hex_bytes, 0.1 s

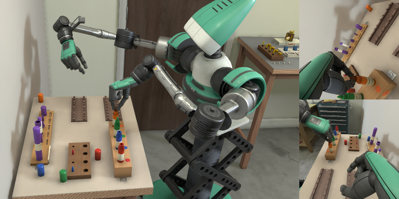R -229 657 1321, 57 82 -4, -7 0 -100, 21, tips 15 22 124, 15 72 126, 7 43 74, -10 40 66, -22 39 60. L -69 711 1113, -12 94 -33, 99 11 -6, 0, tips 15 -39 124, 17 -55 126, 7 -45 63, -10 -42 56, -22 -42 51. Base. Camera 843, 5 51 86, 100 -9 0

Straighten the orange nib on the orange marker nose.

800800800800800800C8E8008008008008008008008008008008008008008008007F98027F1800800800FFF7FC8157FD7FD7EF7FC800800800800800800800800800800800800
